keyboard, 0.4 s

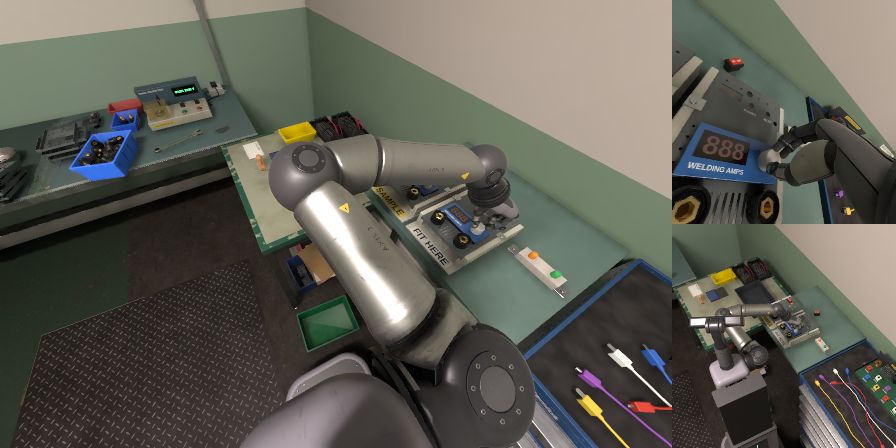R 337 420 305, 0 100 0, 100 0 -3, 14, tips 12 28 105, 20 54 105, 5 55 105, -9 34 55. Base. Head -26 54. Camera 504, 0 81 59, 100 0 0

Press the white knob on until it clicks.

> a2 f9 s1 x14 thumb 1 4 0
